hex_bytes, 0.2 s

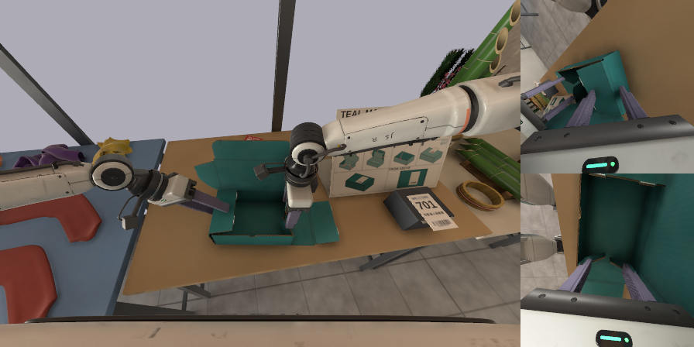R 84 465 246, 0 100 1, 1 -1 100, 74. L -127 458 251, 62 78 11, -78 59 20, 57. Base. Head 0 50. Camera 542, 0 76 65, 100 0 0

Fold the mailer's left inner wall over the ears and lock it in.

80080080080080080067F7F58058178008008008DA800800800800800
